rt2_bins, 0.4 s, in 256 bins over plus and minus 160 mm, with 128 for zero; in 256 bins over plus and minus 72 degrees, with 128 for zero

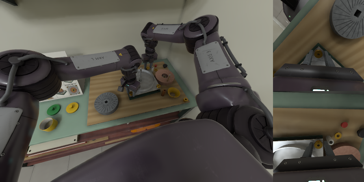R 619 -373 935, 0 0 -100, -10 -99 0, 38. L 445 -146 935, 0 0 -100, 85 52 0, 38. Base. Head -25 54. Camera 123 -34 1437, 52 -25 -82, -43 -90 0

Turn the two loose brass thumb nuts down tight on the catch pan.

0 128 128 128 128 128 143 255 128 127 127 128 128 142 255 128 128 128 128 128
